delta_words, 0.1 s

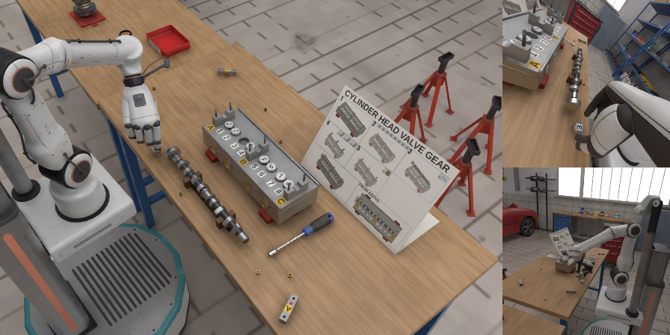R -320 1113 1077, 1 100 0, 29 0 -96, 29, tips 21 31 176, 21 102 178, 9 61 105, -14 57 93, -30 55 85. Base. Camera 1178, 0 76 65, 100 0 0

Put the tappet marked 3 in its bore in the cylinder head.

R left 1 down 7 near 2 cw 1 tipleft 1 close 1t500501500i500499500m500500500r500499499l500500500
